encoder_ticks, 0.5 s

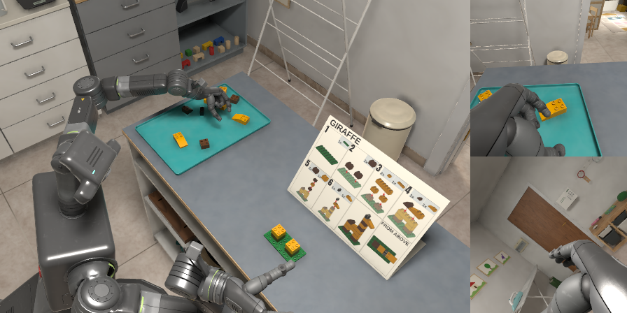R joints 76 19 13 133 -20 -101 77, 451 -444 424, 99 -11 6, -11 -99 11, 96, tips 15 -12 123, 21 106 124, 4 106 125, -13 107 122, -28 104 102. L joints 97 77 -80 98 72 -51 71, 603 409 82, 30 -45 -84, -83 -55 0, 29, tips 16 -17 124, 15 -77 125, 7 -44 74, -10 -40 66, -22 -40 59. Torso joints 161. Base. Camera 220 -716 1174, 24 62 -75, 94 -35 0
2918,2269,2198,3565,1821,902,2922,96,15,-12,123,21,106,124,4,106,125,-13,107,122,-28,104,102,3157,2921,1139,3160,2870,1465,2857,29,16,-17,124,15,-77,125,7,-44,74,-10,-40,66,-22,-40,59,161,0,0,2048

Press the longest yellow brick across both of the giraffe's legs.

2921,2270,2198,3564,1821,901,2921,96,15,-12,123,21,106,124,4,106,125,-13,107,122,-28,104,102,3152,2943,1136,2952,2994,1495,2631,28,15,-17,124,15,-77,125,7,-44,74,-10,-40,65,-21,-40,59,160,0,0,2048
